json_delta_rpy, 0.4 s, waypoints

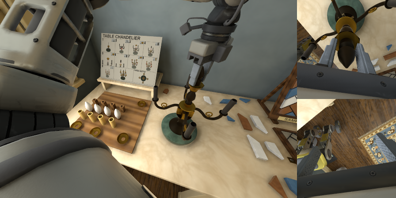R 250 -390 441, 0 0 -100, 0 -100 0, 110. L 436 87 327, 1 0 -100, 93 -38 1, 37. Base. Head 36 44. Camera 106 49 510, 58 43 -69, 59 -80 0

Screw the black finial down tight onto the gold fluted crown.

{"right": {"position": {"x": -0.1, "y": 0.0, "z": 0.0}}, "left": {"position": {"x": 0.3, "y": -0.3, "z": 0.2}, "rotation": {"roll": 0.3, "pitch": 0.2, "yaw": -29.1}, "grip": 0.00}}
